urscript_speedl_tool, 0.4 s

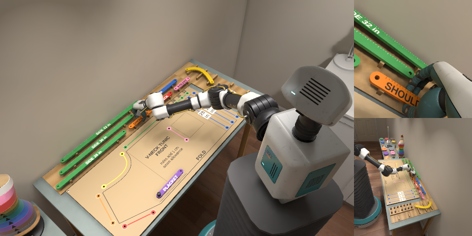R -197 1225 1092, -3 100 2, -77 -4 64, 22, tips 15 27 125, 24 63 126, 6 64 126, -10 40 66, -21 39 60. Base. Camera 1248, 0 75 66, 100 0 0

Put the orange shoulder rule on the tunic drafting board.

speedl(in_tool([0.000, 0.000, 0.000, 0.00, 0.00, 0.00]), a=5)
rq_move(242)
set_thumb([0.002, 0.028, -0.010])
set_index([-0.003, -0.014, -0.005])
set_middle([0.000, -0.012, -0.006])
set_ring([0.000, -0.001, -0.012])
set_little([0.002, 0.002, -0.012])
set_base([0.000, 0.000, 0.000])
